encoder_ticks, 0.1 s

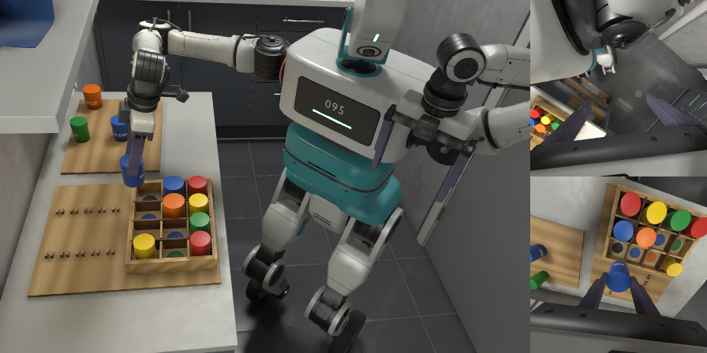R joints 84 68 -67 117 -98 105 -97, 432 -354 171, 18 -14 -97, 61 79 0, 52. L joints 5 133 45 129 -27 91 -123, 217 215 333, 0 0 -100, 0 100 0, 128. Torso joints 321. Base. Camera 933 326 911, -62 -38 -68, -59 80 9
3001,2824,1281,3380,933,3242,949,52,2106,3557,2559,3516,1738,3088,645,128,321,0,0,2048

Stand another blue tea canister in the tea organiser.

2997,2748,1273,3376,919,3251,1017,41,2107,3556,2560,3516,1739,3088,645,128,321,0,0,2048
